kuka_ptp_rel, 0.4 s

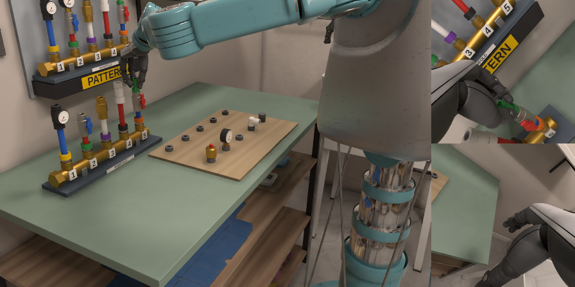R joints 16 39 3 144 38 -109 30, 378 -293 260, 0 0 -100, 100 0 0, 96, tips 15 -12 123, 21 106 124, 4 106 125. L joints 70 52 -70 83 46 -59 49, 616 361 196, 6 2 -100, -98 -20 -7, 9, tips 16 -32 124, 22 -55 125, 4 -57 125. Torso joints 378. Base. Camera -410 901 529, 70 -57 -42, -64 -77 -1

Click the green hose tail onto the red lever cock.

L: PTP_REL {A1 1.36, A2 5.30, A3 2.09, A4 12.45, A5 1.18, A6 -8.11, A7 3.92}
L: GRIP(21.5)
L: SET_thumb({thumb_x 0.0, thumb_y 5.7, thumb_z -0.4})
L: SET_index({index_x 0.0, index_y -7.6, index_z 0.4})
L: SET_middle({middle_x 0.0, middle_y -6.7, middle_z 0.0})
